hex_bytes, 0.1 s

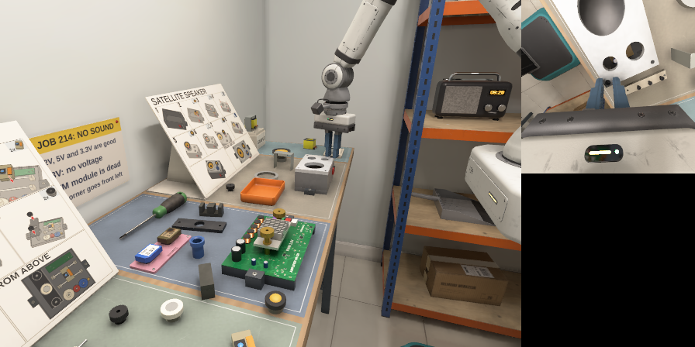R 213 277 898, 0 100 -1, -75 0 67, 14. Base. Camera 357, 0 35 94, 100 1 0

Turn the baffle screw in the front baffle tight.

8008028058057FF686DE5800800800
